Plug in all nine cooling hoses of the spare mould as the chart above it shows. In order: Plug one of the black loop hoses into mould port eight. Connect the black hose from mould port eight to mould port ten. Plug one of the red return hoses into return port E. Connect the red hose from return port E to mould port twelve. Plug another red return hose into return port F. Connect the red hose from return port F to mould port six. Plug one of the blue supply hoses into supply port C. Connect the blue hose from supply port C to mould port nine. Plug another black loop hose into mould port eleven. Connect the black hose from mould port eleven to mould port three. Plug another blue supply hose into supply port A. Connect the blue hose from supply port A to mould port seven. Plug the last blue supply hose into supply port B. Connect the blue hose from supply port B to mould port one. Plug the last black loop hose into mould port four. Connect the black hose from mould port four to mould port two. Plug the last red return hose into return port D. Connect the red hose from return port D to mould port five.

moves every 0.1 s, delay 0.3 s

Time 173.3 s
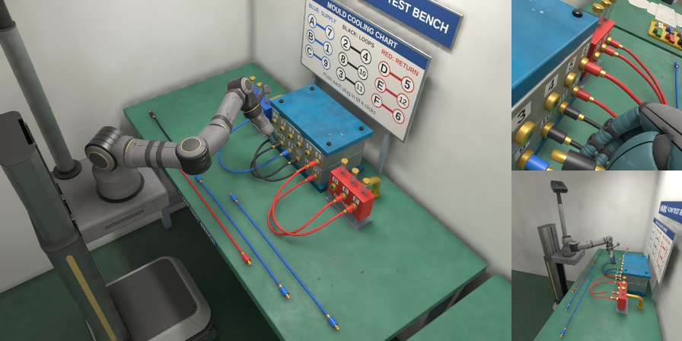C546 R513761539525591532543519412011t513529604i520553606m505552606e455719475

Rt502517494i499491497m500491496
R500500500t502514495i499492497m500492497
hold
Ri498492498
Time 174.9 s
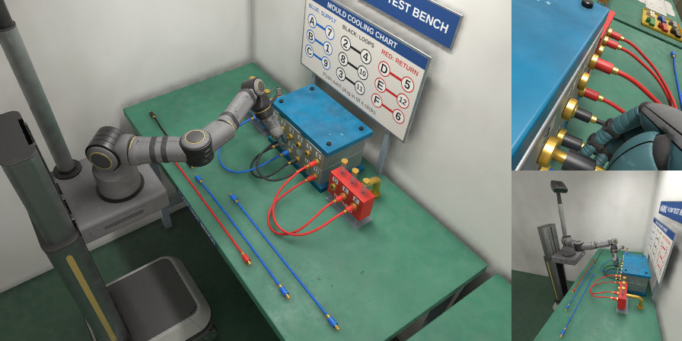C546 R521765541525592530535520409011t513529605i521553606m505552606e456720483

R501500501t502520492i498489496m500490495
R502500502500501500500t503525489i498487495m499487494
R503500503t503527488i497486495
R505500504500501500500m500487494
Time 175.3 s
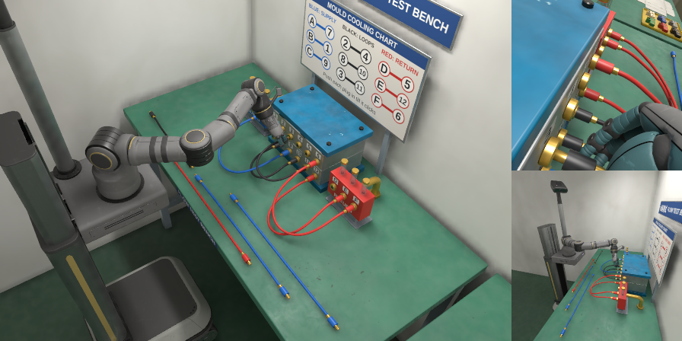C546 R521765541526592530535520409011t513529605i520553606m505552606e456720484

R506501505500501500500i497486495
R506501506
R506501507500501500500
R507500508t505526488m500485493
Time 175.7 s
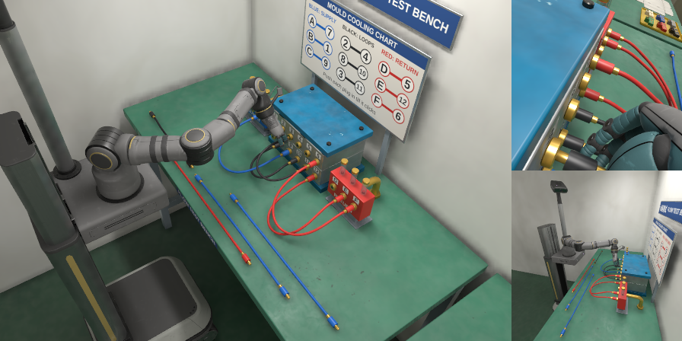C546 R521765542526592529534520408010t512530604i520553606m504552606e456720485

R508501509501501499500
R508501510
R508501509
R507501509501500499500
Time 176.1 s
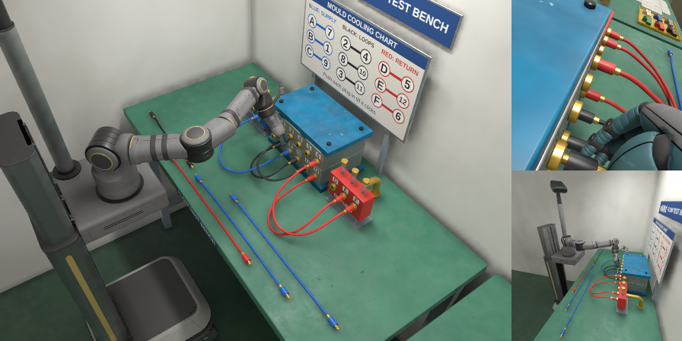C546 R522765542526592528532520407010t511530604i520553606m505554606e456720488

hold
hold
hold
hold
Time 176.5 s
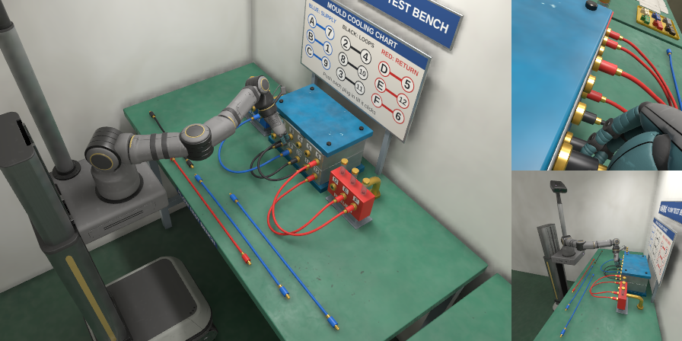C546 R523765543526592528531520407011t511531604i520553606m506555606e456720490

R501500502500499500500
R499500499500500500500
R498500498
R498500498t505518492i498488496m498487494
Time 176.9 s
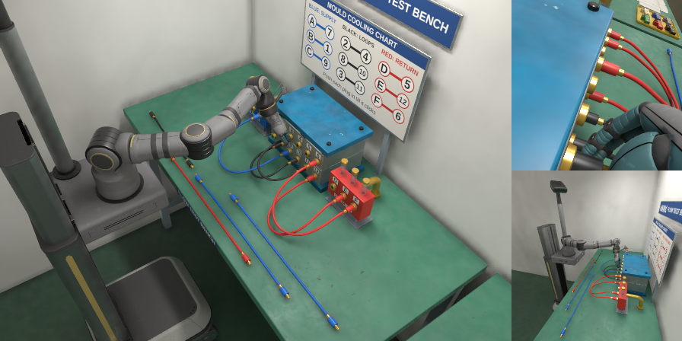C546 R524765544527592528530520407010t508532603i520554606m507556607e456720491

Rt501507498i499496499m499495499
Rt499500500i500501500m500501500
Rt499499500i500502500m500502500
Rt499499500i500502500
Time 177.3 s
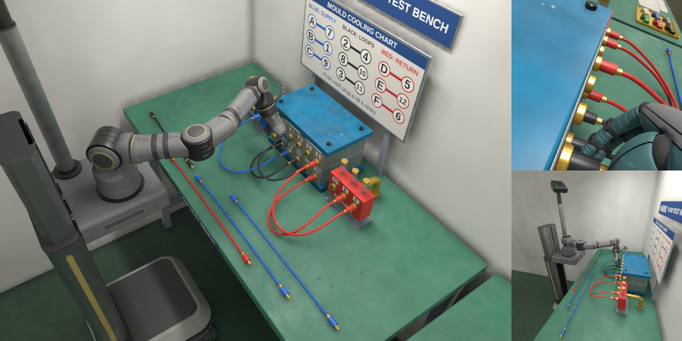C546 R524765543527592529530520407011t509531604i520554606m508556607e456720489

Rt499499499i499502499m500502499
Rt500494500i499505500m500504499
Rt503490500i500505500m499504499
Rt504492501i500502500m498501499
Rm498499499
R500497499m499498499
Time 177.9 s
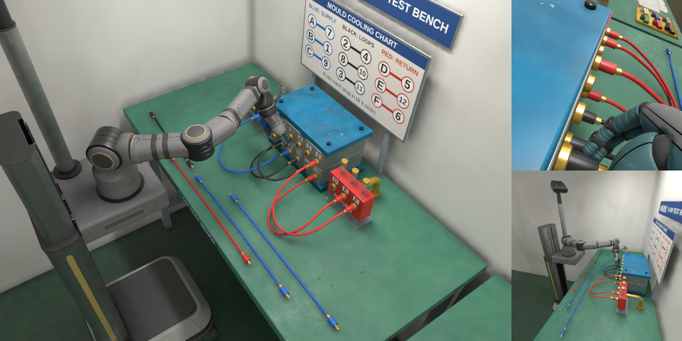C546 R523765543527592528530520407018t508527604i520557606m508559607e456720488

R497486496
R492473491t501500500e499490487
R481466484e498484476
R471467478e494473466
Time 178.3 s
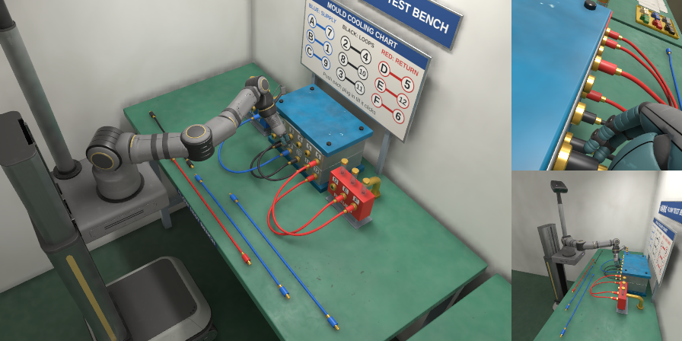C546 R523765543527592528530520407028t512520605i520560606m506560605e456720488

R461475472e488463458
R455485469e482457457
R451492468e477459457
R451495468e474462463
